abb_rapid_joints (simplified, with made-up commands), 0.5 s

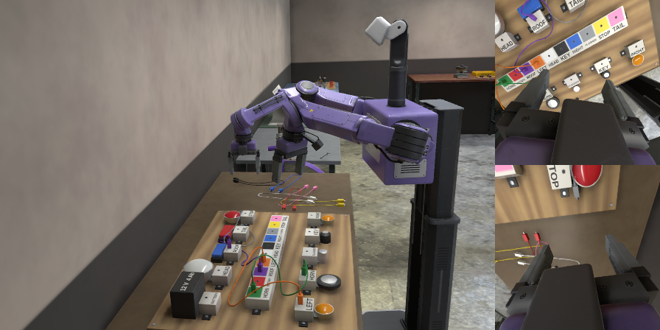R joints 111 18 59 67 -34 -93 -15, 606 -117 180, 0 0 -100, 99 -11 0, 94. L joints 130 69 66 113 -37 -104 27, 465 267 286, 13 -16 -98, -75 -66 1, 94. Torso joints 745. Base. Camera 575 1672 749, 1 -96 -29, -100 0 -4
T_ROB_R: MoveAbsJ [111.3,17.8,58.9,67.3,-33.7,-92.5,-15.4], v10, fine, tool0;
T_ROB_R: g_MoveTo 94.0;
T_ROB_L: MoveAbsJ [130.5,68.5,66.2,113.4,-37.4,-103.6,27.2], v10, fine, tool0;
T_ROB_L: g_MoveTo 93.9;
Set_torso [745.0];
Set_base [0.0,0.0,0.0];

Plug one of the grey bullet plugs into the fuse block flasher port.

T_ROB_R: MoveAbsJ [106.7,12.9,58.2,62.4,-35.6,-88.9,-16.5], v80, fine, tool0;
T_ROB_R: g_MoveTo 39.4;
T_ROB_L: MoveAbsJ [130.4,68.5,66.2,113.3,-37.4,-103.6,27.0], v10, fine, tool0;
T_ROB_L: g_MoveTo 94.0;
